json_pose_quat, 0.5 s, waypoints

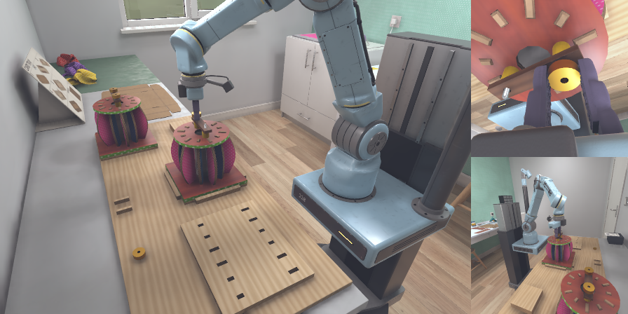R 440 -244 215, 0 0 -100, -29 -96 0, 24. Base. Camera 677 475 540, -38 -76 -53, -89 45 0
{"arm": {"position": [0.440, -0.244, 0.215], "rotation": [0.000, -0.989, 0.146, -0.001], "gripper": 0.024}, "base": [0.000, 0.000, 0.000]}

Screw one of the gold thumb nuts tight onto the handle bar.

{"arm": {"position": [0.448, -0.255, 0.215], "rotation": [0.000, -0.750, 0.662, -0.001], "gripper": 0.021}}
